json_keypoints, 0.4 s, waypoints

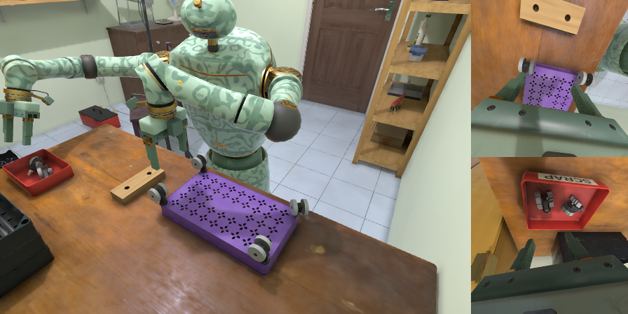R 647 -451 129, 47 9 -88, -19 98 0, 60. L 547 59 159, 0 -1 -100, -99 14 0, 90. Base. Camera 983 458 549, -74 -35 -57, -43 90 0
{"right": {"points": [590.5, -462.0, 233.8, 655.0, -490.5, 128.8, 640.0, -411.9, 128.7]}, "left": {"points": [546.4, 60.5, 279.3, 492.2, 66.6, 159.0, 601.3, 51.0, 159.5]}, "base": [0.0, 0.0, 0.000]}

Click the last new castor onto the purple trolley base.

{"done": true}
